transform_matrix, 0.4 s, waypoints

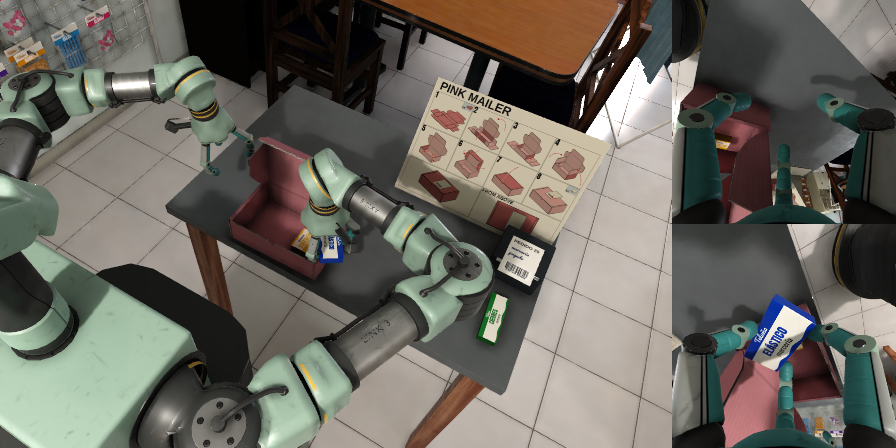R 496 -107 926, 14 2 -99, -54 84 -6, 59, tips 0 -41 147, 30 20 146, -29 20 146. L 583 213 937, 21 -8 -97, 46 89 3, 83, tips 0 50 146, 43 -25 146, -43 -25 146. Base. Camera -30 -354 1753, 56 24 -80, 48 -87 7
right matrix: -0.831 -0.540 0.138 0.496 -0.543 0.840 0.015 -0.107 -0.124 -0.062 -0.990 0.926; gripper: 0.059; thumb: 0.000 -0.041 0.147; index: 0.030 0.020 0.146; middle: -0.029 0.020 0.146
left matrix: -0.861 0.463 0.210 0.583 0.457 0.886 -0.078 0.213 -0.222 0.029 -0.975 0.937; gripper: 0.083; thumb: 0.000 0.050 0.146; index: 0.043 -0.025 0.146; middle: -0.043 -0.025 0.146
base: 0.000 0.000 0.000

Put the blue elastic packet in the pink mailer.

right matrix: -0.987 -0.048 0.152 0.516 -0.049 0.999 -0.002 0.040 -0.152 -0.009 -0.988 0.913; gripper: 0.044; thumb: 0.000 -0.031 0.144; index: 0.024 0.013 0.144; middle: -0.023 0.013 0.144
left matrix: -0.861 0.463 0.209 0.583 0.457 0.886 -0.077 0.214 -0.221 0.029 -0.975 0.937; gripper: 0.084; thumb: 0.000 0.049 0.146; index: 0.044 -0.025 0.146
